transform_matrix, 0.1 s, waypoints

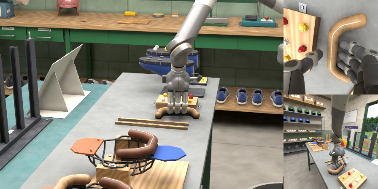R 505 -345 43, -18 -19 -97, 66 70 -26, 39, tips 0 -32 175, 30 30 178, 0 30 178, -30 31 178. Base. Camera 1918 972 746, -64 -70 -32, -74 68 0
matrix: -0.728 0.663 -0.176 0.505 0.686 0.704 -0.186 -0.345 0.000 -0.256 -0.967 0.043; gripper: 0.039; thumb: 0.000 -0.032 0.175; index: 0.030 0.030 0.178; middle: 0.000 0.030 0.178; ring: -0.030 0.031 0.178
base: 0.000 0.000 0.000

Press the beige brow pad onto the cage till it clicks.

matrix: -0.729 0.662 -0.175 0.505 0.685 0.703 -0.192 -0.345 -0.004 -0.260 -0.966 0.035; gripper: 0.040; thumb: 0.000 -0.032 0.176
